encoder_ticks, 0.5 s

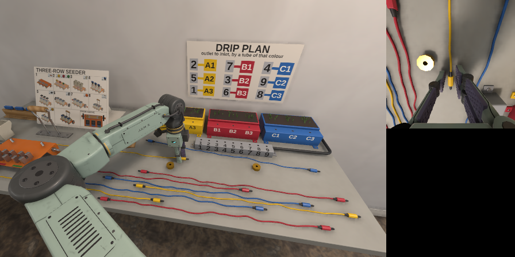R joints -69 94 88 101 -97 -89 57, 712 145 19, 1 -7 -100, 100 1 1, 22. Torso joints 608. Base. Head 9 38. Camera 241 14 550, 78 12 -62, 16 -99 0
1263,3117,3046,3196,941,1033,2700,22,608,0,0,2048,2151,2481

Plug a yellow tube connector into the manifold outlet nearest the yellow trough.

1264,3114,3046,3190,936,1031,2711,0,607,0,0,2048,2151,2481
